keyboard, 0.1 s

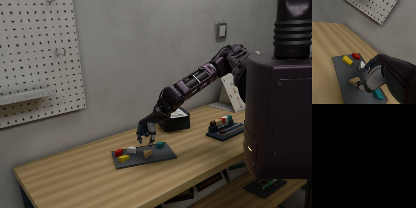R -60 418 935, -13 98 -16, -78 0 62, 19, tips 13 17 104, 13 62 105, 6 36 62, -9 34 56, -18 33 50. Base. Camera 481, -2 28 96, 100 5 0

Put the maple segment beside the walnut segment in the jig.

> f8
